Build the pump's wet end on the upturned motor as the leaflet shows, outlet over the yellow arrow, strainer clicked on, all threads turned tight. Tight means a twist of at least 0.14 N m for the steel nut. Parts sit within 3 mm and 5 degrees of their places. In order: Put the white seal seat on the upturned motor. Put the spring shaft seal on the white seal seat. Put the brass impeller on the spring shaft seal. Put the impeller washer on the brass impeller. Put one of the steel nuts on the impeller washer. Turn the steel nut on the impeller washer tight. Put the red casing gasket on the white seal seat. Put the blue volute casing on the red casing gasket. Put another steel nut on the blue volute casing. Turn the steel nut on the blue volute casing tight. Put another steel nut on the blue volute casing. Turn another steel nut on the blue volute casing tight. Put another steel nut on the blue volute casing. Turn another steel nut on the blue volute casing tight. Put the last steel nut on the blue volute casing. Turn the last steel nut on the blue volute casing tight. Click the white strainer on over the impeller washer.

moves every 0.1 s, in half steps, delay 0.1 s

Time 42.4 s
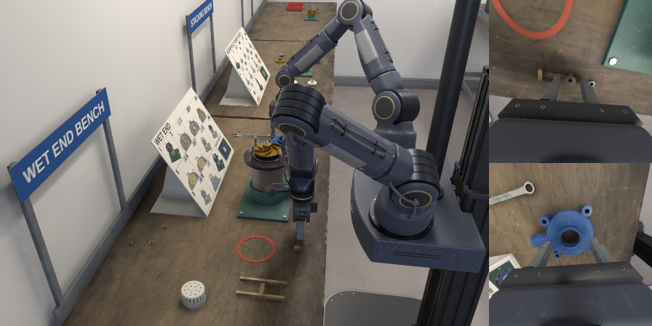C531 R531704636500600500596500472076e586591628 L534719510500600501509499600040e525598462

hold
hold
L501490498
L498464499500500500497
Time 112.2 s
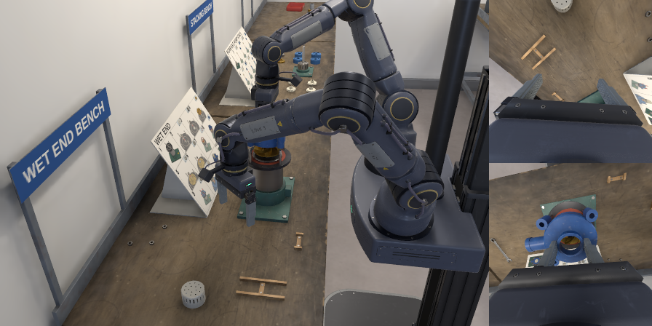C531 R512655558500600500475500403051e577574595 L489679484500600500440500580110e545585441

R503502500
R503502500
R503502500
R503502500
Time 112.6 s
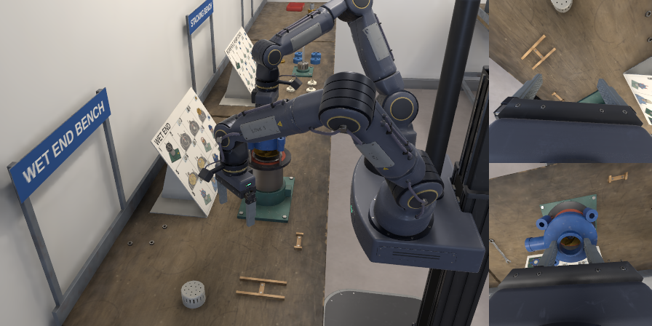C531 R512658558500600500475500403051e577574595 L489679484500600500440500580110e545585441

R503502500
R504504501
R504502501
R503502500
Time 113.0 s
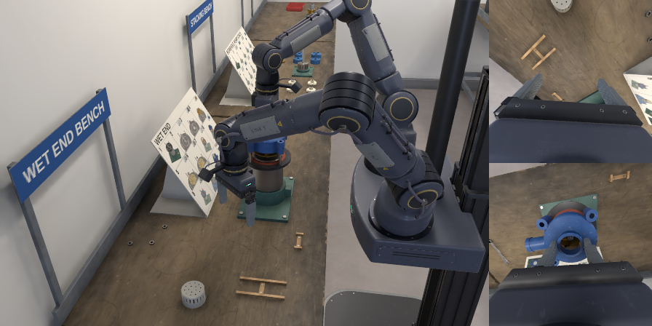C531 R512660558500600500475500403051e576575595 L489679484500600500440500580110e545585441

R503502500
R503502500
R503502500
R503502500
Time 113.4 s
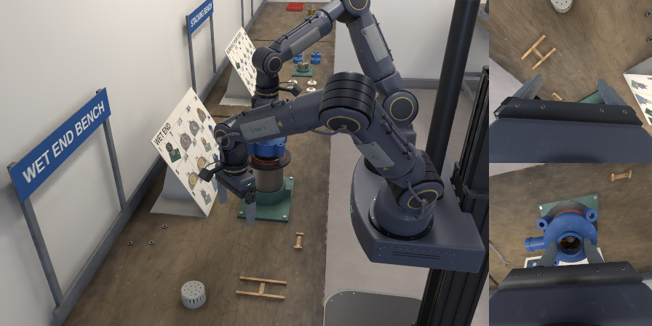C531 R512663558500600500475500403051e575575595 L489679484500600500440500580110e545585441

R503502500
R504502501
R504502501
R503502500
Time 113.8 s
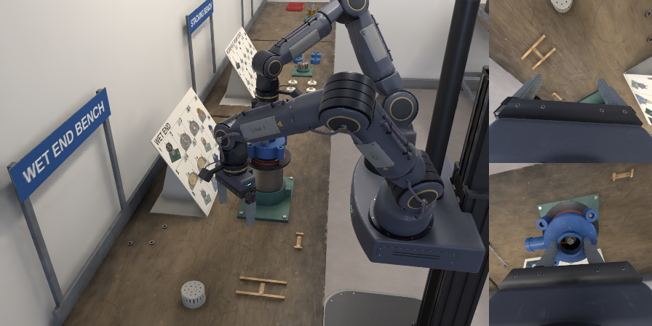C531 R512665558500600500475499403051e574575595 L489679484500600500440500580110e545585441

R503502500
R503502500
R503502500
R503502500
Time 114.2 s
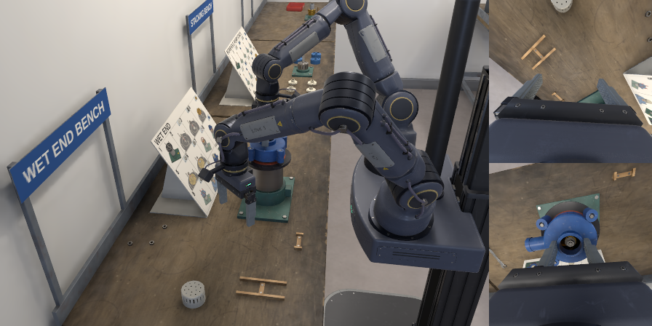C531 R512668558500600500474500403051e573576595 L489679484500600500440500580110e545585441

R504502501
R504510501500500500514
hold
R504508501
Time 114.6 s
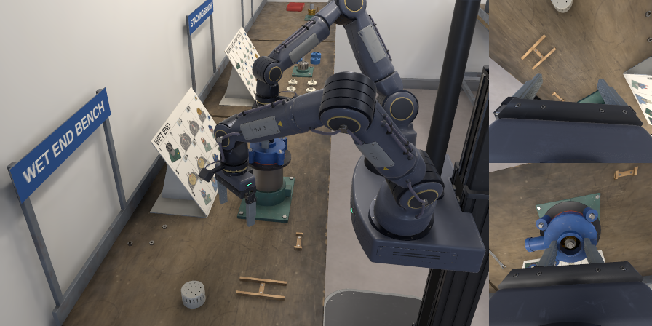C531 R512669558499600500474500403051e572576595 L489679483500600500440500580110e545584441

hold
hold
hold
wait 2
R502476501
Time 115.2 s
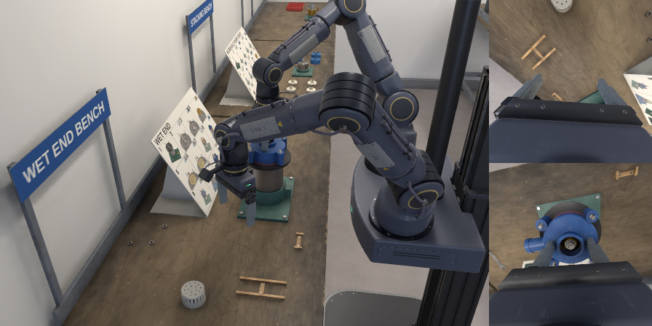C531 R512670558500600500475500403065e572577595 L489679483500600500440500580110e544585441

R502454504
R494444516
R483454533
R465466562 L502498501
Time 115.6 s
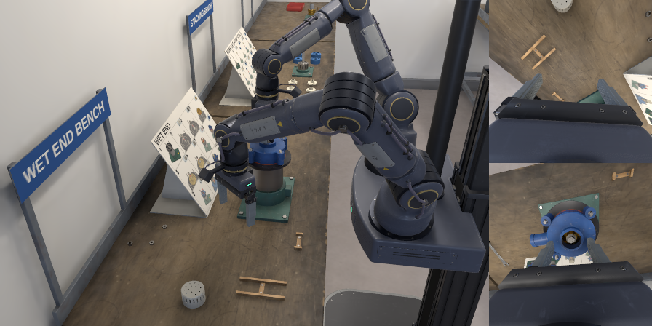C531 R511663559500600500475500403065e575575596 L489679483500600500440500580110e544585441

R451482584
R442496602
R439506605
R444506599
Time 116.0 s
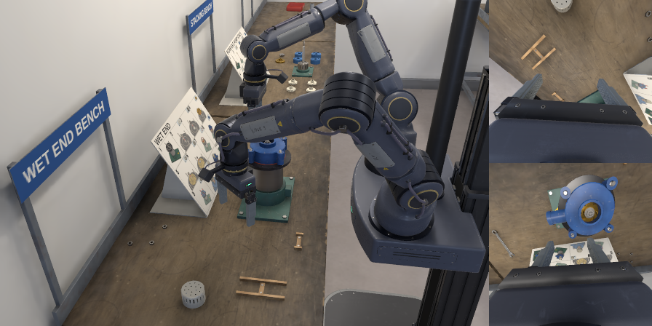C531 R501658575500600499475499403065e573578599 L489679484500600500440500580110e544585441

R451504584
R465500564
R476498542
R488496521
